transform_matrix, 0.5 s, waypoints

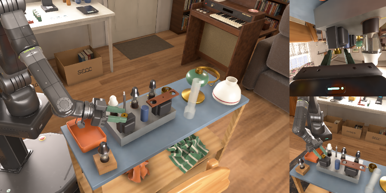R 594 -130 133, 90 30 -31, -31 95 0, 40. Camera 738 -740 747, -8 77 -64, 99 14 5
matrix: -0.296 -0.315 0.902 0.594 -0.097 0.949 0.299 -0.130 -0.950 0.001 -0.311 0.133; gripper: 0.040

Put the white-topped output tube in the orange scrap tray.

matrix: -0.388 -0.251 0.887 0.591 -0.096 0.968 0.232 -0.126 -0.917 0.005 -0.400 0.167; gripper: 0.056
